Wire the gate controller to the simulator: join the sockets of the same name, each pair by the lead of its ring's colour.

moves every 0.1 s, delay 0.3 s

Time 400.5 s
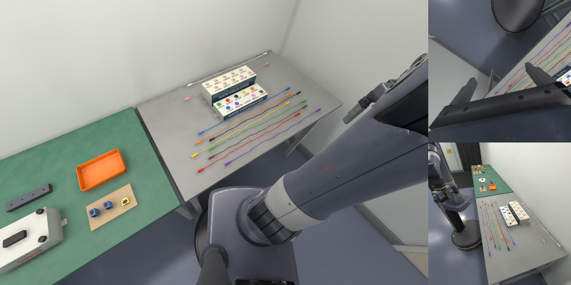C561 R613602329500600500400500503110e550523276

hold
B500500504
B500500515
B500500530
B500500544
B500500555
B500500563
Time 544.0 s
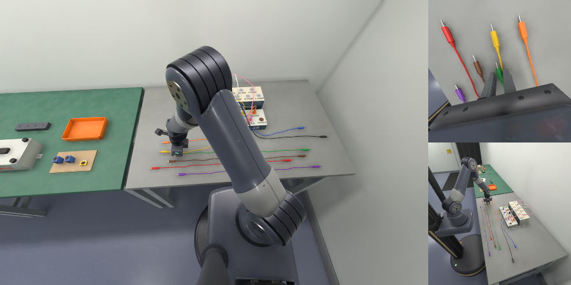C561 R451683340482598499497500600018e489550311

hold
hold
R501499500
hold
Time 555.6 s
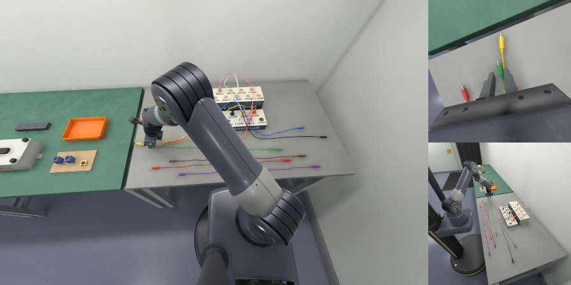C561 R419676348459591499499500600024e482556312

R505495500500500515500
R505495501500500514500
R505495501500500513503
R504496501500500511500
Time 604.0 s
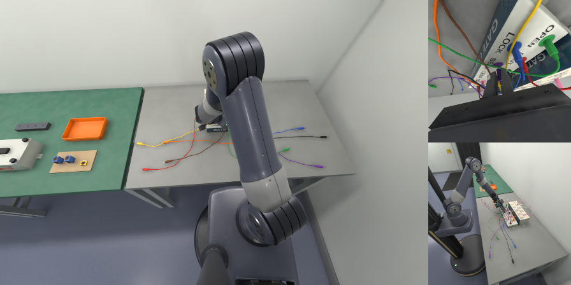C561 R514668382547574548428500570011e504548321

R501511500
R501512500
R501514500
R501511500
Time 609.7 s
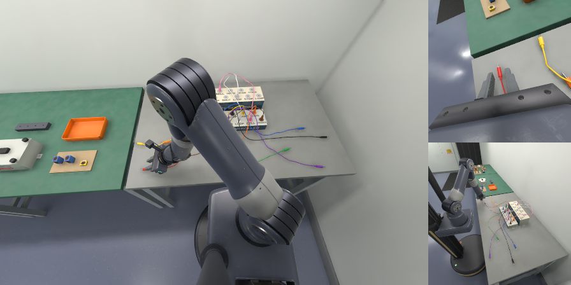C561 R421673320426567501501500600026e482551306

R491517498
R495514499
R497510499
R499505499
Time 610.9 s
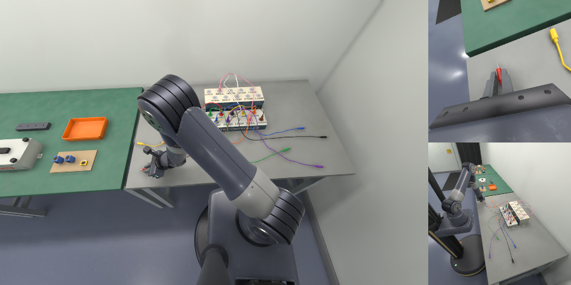C561 R416683319425566501502500600011e474561307

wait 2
R501492502
R502481503501500499500
R507472506500500496500
R514470512499500494500
R520477517500500492500
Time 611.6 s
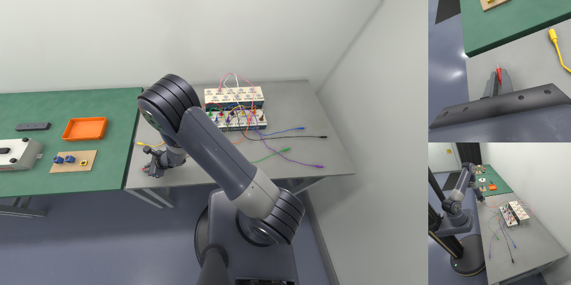C561 R416682319425567501502500600011e475559307

R523486521500500490500
R523491523500500488500
R524492524500500488500
R525492523500500489500
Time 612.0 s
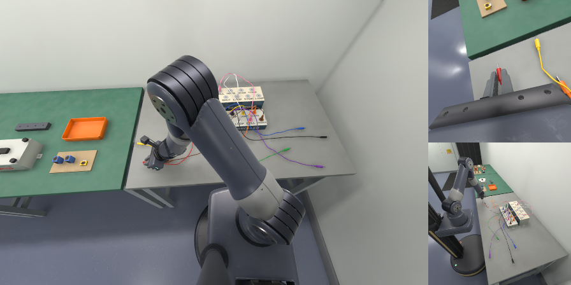C561 R422670325433574501502500600011e487547304

R526491523500500489500
R526491523500500488500
R525492523500500488500
R528491526500501486500
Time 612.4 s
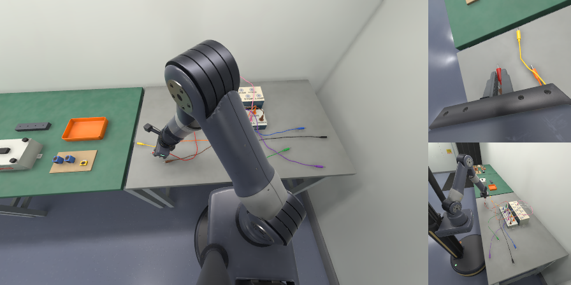C561 R432666335446584501502500600011e494542305

R533488530499501485500
R538486534499500483500
R541485538500500481500
R542484539500500480500
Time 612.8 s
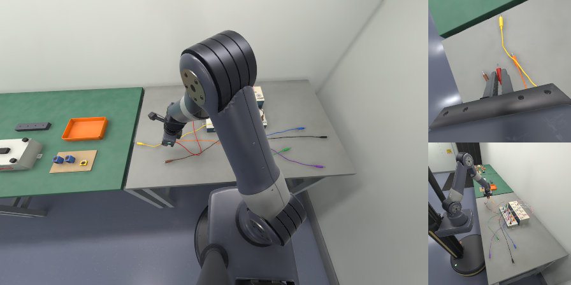C561 R443662347463593501502500600011e500540307

R542484539500501481500
R542484539500501481500
R542483538500500480500
R542482538499500480500
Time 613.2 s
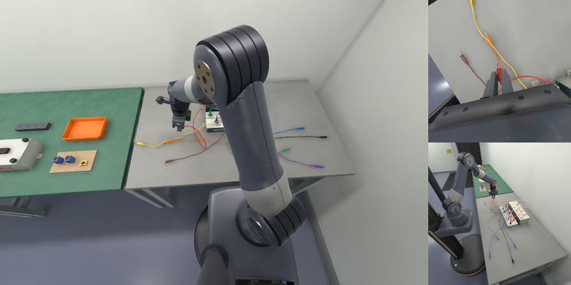C561 R460655363489599500503500600011e503541311

R541482538499500481500
R541483538500500481500
R542482538500499481500
R541481537499499481500
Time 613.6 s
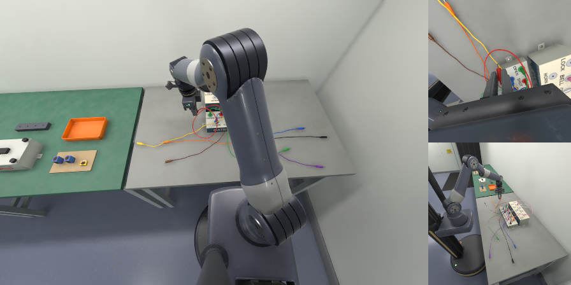C561 R478648381517598499504500600011e504547319

R541481538499500481500
R540482538499500481500
R538485536499500482500
R529504527500500486500
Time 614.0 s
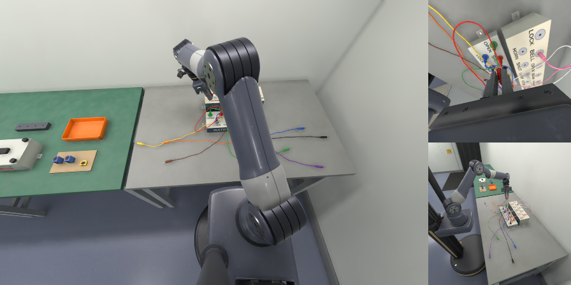C561 R494641396541591499503500600011e504554326

R519524517500499490500
R509531508500499495500
R503528502
R501520499
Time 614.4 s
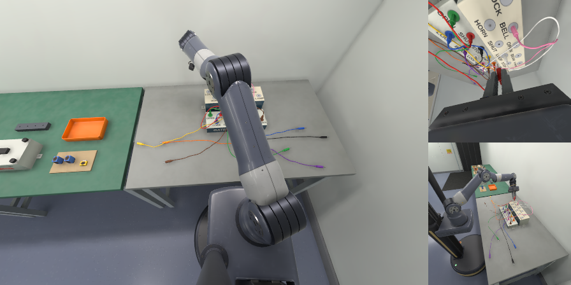C561 R510639412564577497504500600011e504572339

R500512498
R500506498
R500502499
hold
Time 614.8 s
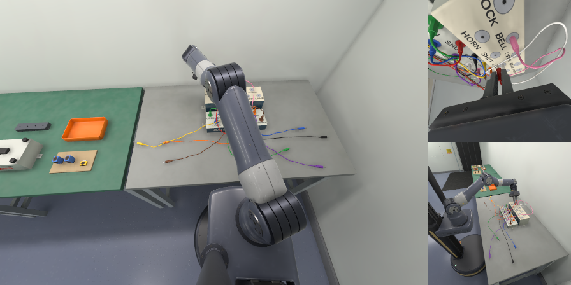C561 R512650413566575498504500600011e503576341

hold
R501499499
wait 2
R501505499
R501510500
R501511500
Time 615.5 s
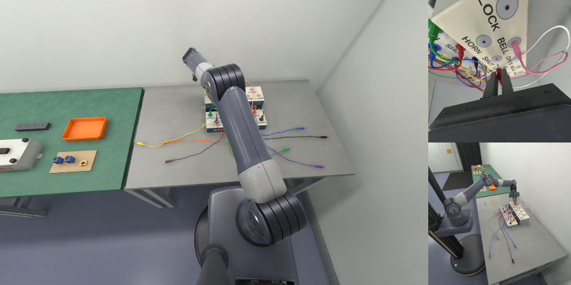C561 R511651413566575498503500600011e503577341

R501509499
hold
R501502499
hold
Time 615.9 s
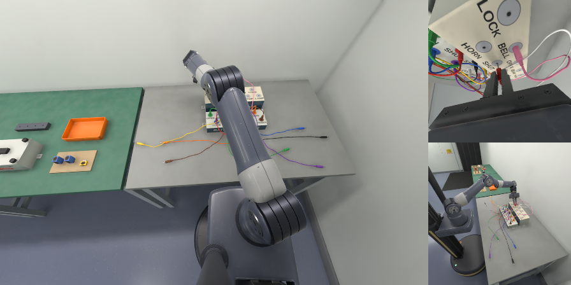C561 R511654414566575498504500600011e503579342

hold
R501506499
R501511499
R501513499
R501514500
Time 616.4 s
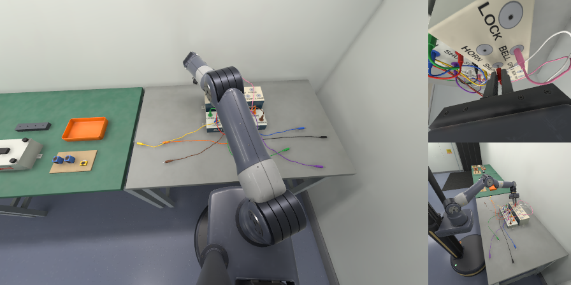C561 R511655414566575498504500600011e502579342

R501513500
R501510500
R501507499
R501504499
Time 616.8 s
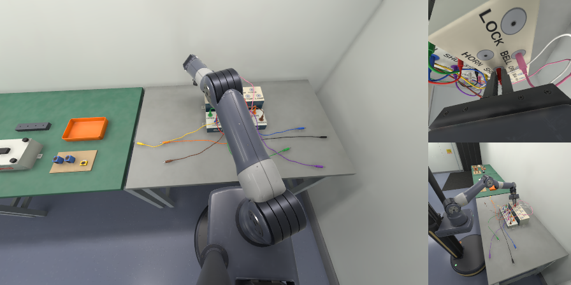C561 R511658414567574498504500600011e502582343

R501501499
R501498499
hold
hold
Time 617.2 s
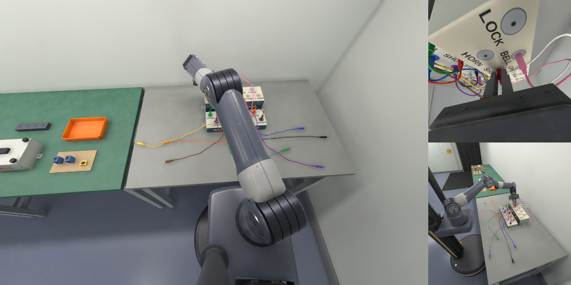C561 R511658414567574498504500600011e502581343

R501498499500500500512
hold
hold
R501499499
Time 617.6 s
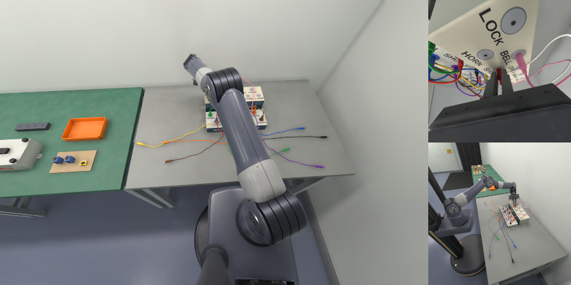C561 R511658413566575498504500600011e502580342

R499492499
R496480499
R491469496500500502500
R486464491500499506500
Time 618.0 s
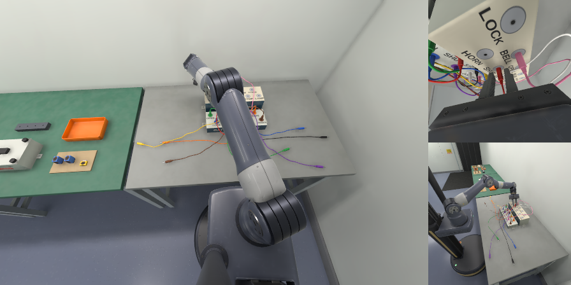C561 R511657413566575498504500600023e502580342

R482470482500498510500
R479482473500497514500
R477490468501497517500
R476494466500497519500
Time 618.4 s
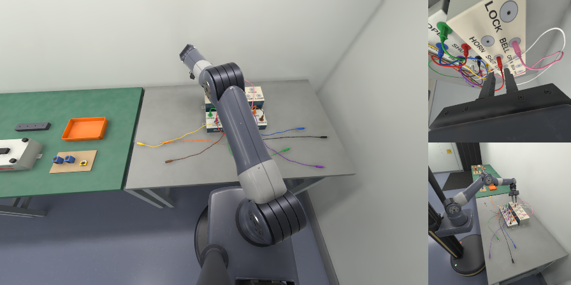C561 R506644411562579498502500600023e503569336

R476496466499497519500
R476498467499497519500
R476499467499497519500
R476499467499497519500
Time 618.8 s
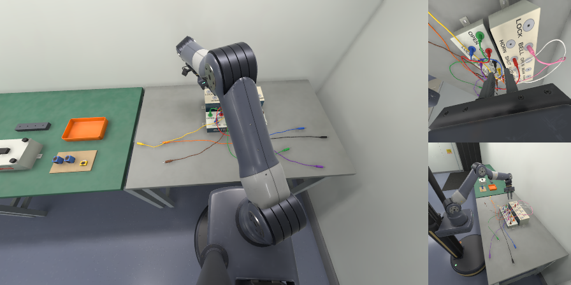C561 R496640398540592501498500600023e506551325

R476499466499497518500
R476499466499497518500
R476499467498497519500
R477499467498496519500
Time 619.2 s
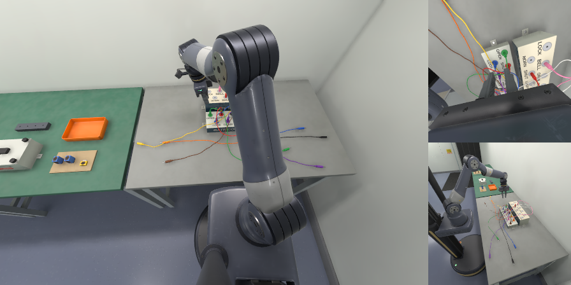C561 R485640383512599501493500600023e510540314

R477499466498496518500
R476499465497497518500
R476500466497497519500
R476504466497496519500
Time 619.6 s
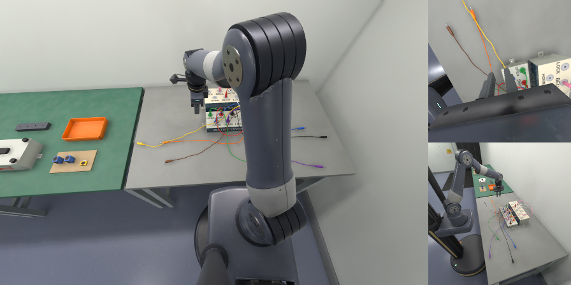C561 R474640368485599499488499599023e514533305

R475510465496496519500
R476518466496496518500
R477527467497497518500
R479534470497497517500
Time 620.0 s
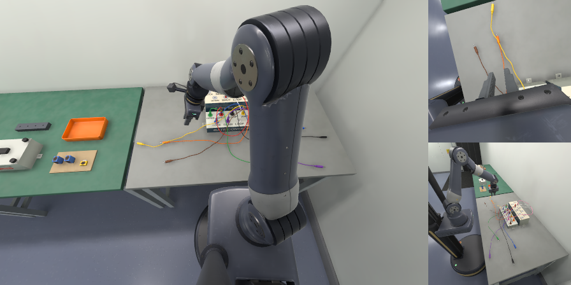C561 R464641355462592494484500599023e516531301

R481538473497497515503
R482541474496497514500
R485538479497498511500
R490531487499499507500
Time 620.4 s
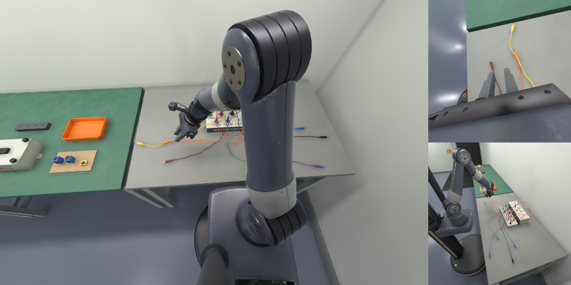C561 R453654340438577487479500598023e510538310

R494521493500500504500
R497513497500500502500
R499508499
R500504499
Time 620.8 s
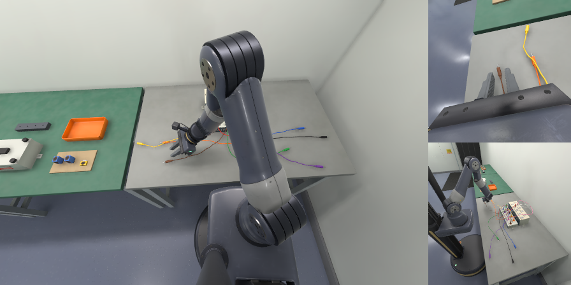C561 R447669332428568483477500597026e502549320

R500502499
hold
R501499500
hold
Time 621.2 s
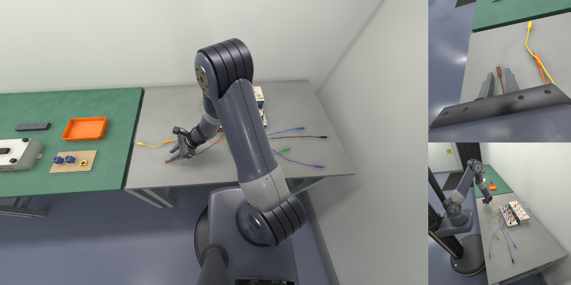C561 R446673332428567483477500597026e500552322

hold
R495507496500500500494
R489514493
R488517494
R491517495
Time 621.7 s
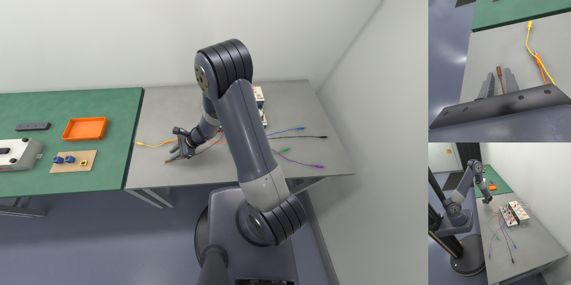C561 R445674331428567483477500597024e499553323

R494514496
R497510498
R500505499
hold
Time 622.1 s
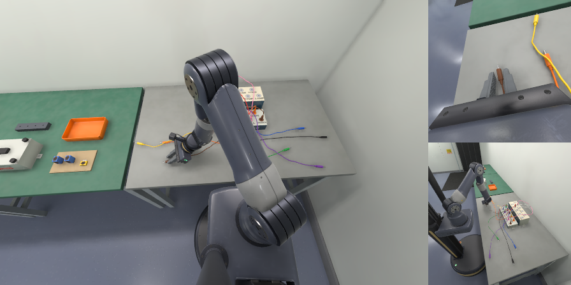C561 R441682329428567483476500597020e493559325

hold
R501502500500499500480
hold
hold
R500502501
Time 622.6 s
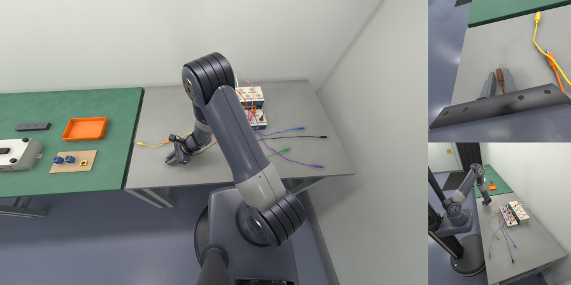C561 R440683329428567482476500597020e492560325

hold
hold
R500489501
R501474501
R504462501501500499500
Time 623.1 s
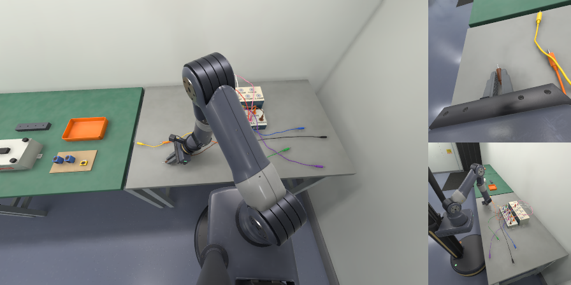C561 R440683329427566481475500597011e493560326

R507456504501499497500
R514455510501498495500
R520457515502497493500
R523456519502497491500
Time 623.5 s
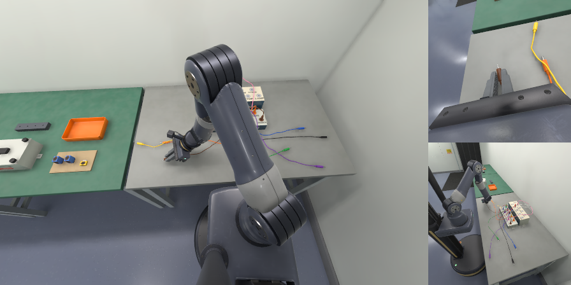C561 R441670329429568482476500597011e499547317

R524458519502497490500
R527459522503496489500
R529461523504496489500
R531466525504496488500
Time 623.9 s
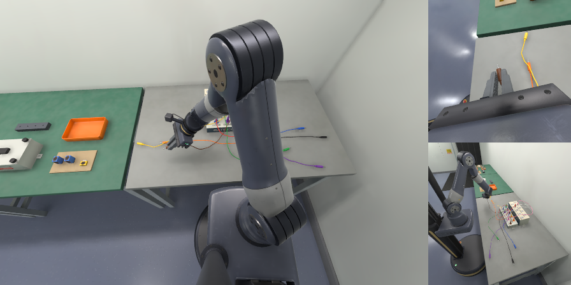C561 R449651337437576482472500596011e511535305

R535470529505495487500
R538477533505494485500
R541484535506494484500
R542493536507494484500
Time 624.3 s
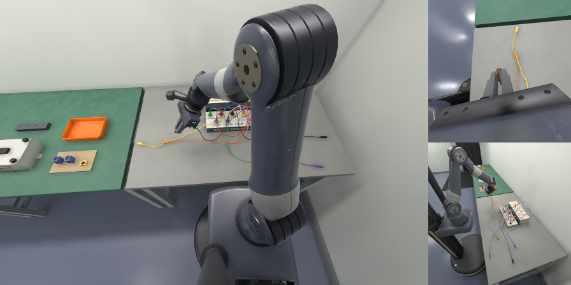C561 R460637346450585483467500594011e517530299

R543498537507494484500
R543500537507494484500
R543501537508493484500
R542501537509493485500
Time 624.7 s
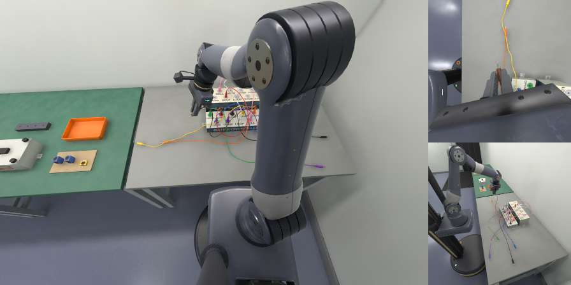C561 R480629363475596488457500590011e521530302

R542502537509493485500
R542501538509493485500
R542501538510494485500
R542501539511494485500
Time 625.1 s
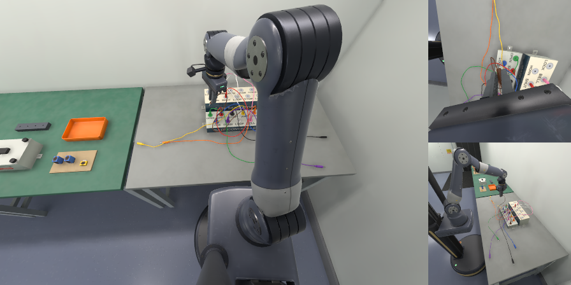C561 R498629380499600499449500586011e522533308

R543501539510493485500
R541502538510493486500
R542503539511493486500
R541505539512493486500
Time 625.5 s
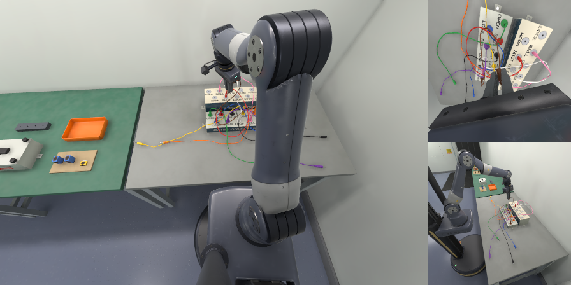C561 R517629397520597515441500581011e523537314

R541506539512493486500
R539510538511493487500
R535516534511494489500
R524527523508496492500
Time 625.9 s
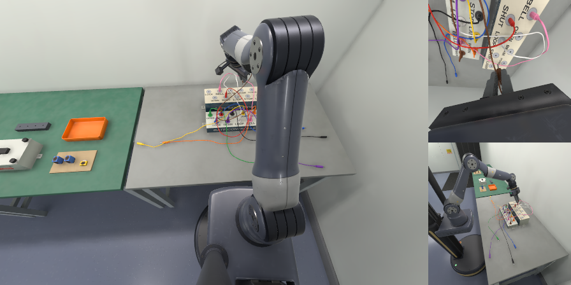C561 R535630415537587533434500575011e526542321

R512537511504497496500
R504536503
R501529500
R499519499
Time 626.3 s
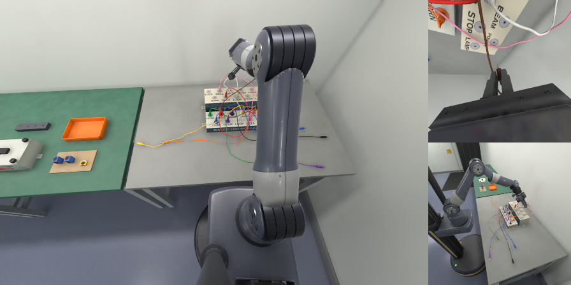C561 R547636427546576546429500571011e528547327

R500511498
R500506498
hold
R500501499
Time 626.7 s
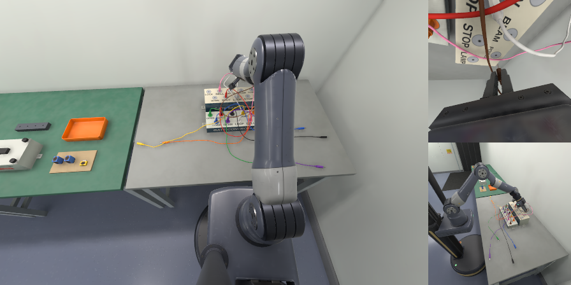C561 R548650428546575548428500570011e528553333

hold
hold
hold
hold
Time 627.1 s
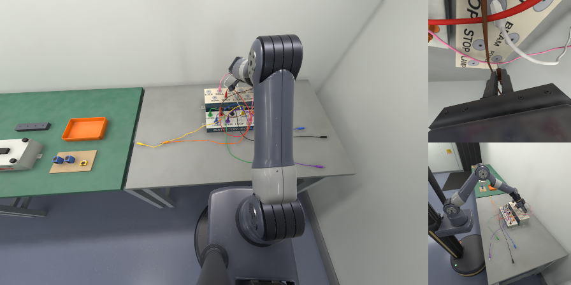C561 R548651428546575547428500570011e528554333

hold
hold
R500498499
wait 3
R495499498
R489500498
R488501498
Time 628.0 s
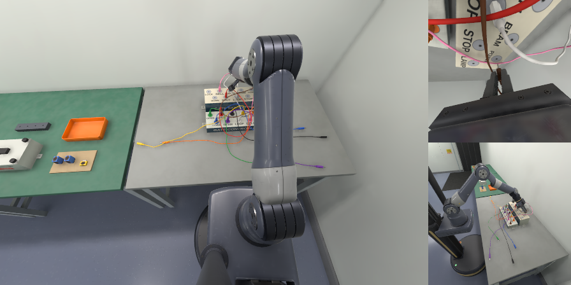C561 R548651428546575547428500570011e528554333

R491504499
R496506499
R501506499
R509503499
